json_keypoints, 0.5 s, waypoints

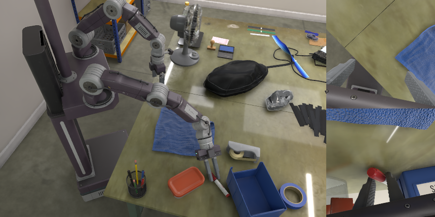R 474 -645 19, -3 -78 -62, 100 -4 0, 24. L 403 -60 152, 0 0 -100, 0 -100 0, 110. Camera 37 -1101 1137, 24 63 -74, 94 -35 1
{"right": {"points": [478.2, -550.9, 93.3, 452.1, -643.9, 18.8, 496.4, -645.7, 18.8]}, "left": {"points": [402.7, -60.6, 271.6, 402.6, -125.3, 151.5, 402.5, 4.7, 151.7]}}

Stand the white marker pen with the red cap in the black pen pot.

{"right": {"points": [478.3, -535.0, 93.8, 452.4, -628.0, 19.2, 496.3, -629.8, 19.1]}, "left": {"points": [402.7, -60.5, 271.5, 402.6, -125.4, 151.4, 402.6, 4.6, 151.6]}}
